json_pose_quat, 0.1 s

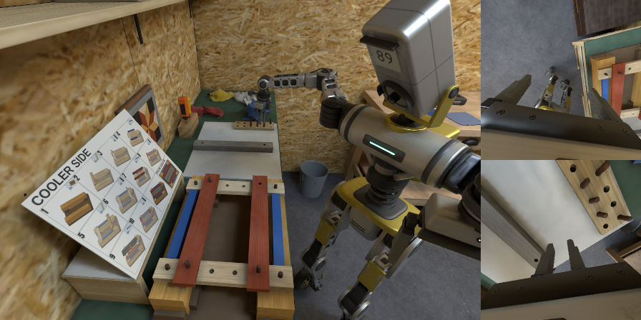R 23 -679 125, 2 -3 -100, -87 -49 0, 26. L 387 264 389, 0 0 -100, 46 -89 0, 110. Base. Camera 729 268 737, -41 -69 -60, -85 52 -1
{"right": {"position": [0.023, -0.679, 0.125], "rotation": [0.007, 0.864, -0.503, 0.017], "gripper": 0.026}, "left": {"position": [0.387, 0.264, 0.389], "rotation": [0.002, -0.971, -0.237, 0.001], "gripper": 0.110}, "base": [0.000, 0.000, 0.000]}

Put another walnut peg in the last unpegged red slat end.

{"right": {"position": [-0.015, -0.716, 0.114], "rotation": [0.006, 0.862, -0.507, 0.011]}, "left": {"position": [0.388, 0.264, 0.389]}}
